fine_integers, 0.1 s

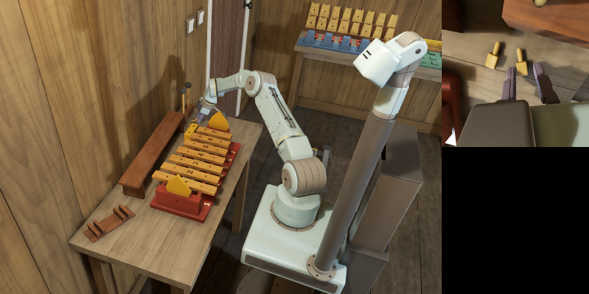R 608 -436 21, 36 18 -92, 46 -89 0, 28. Base. Camera 59 870 979, 24 -75 -62, -94 -35 5
60847,-43646,2076,-29026,-6999,-6092,2787,0,0,0

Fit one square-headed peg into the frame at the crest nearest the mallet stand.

60904,-43832,1491,-29031,-6998,-6085,2788,1,-10,0
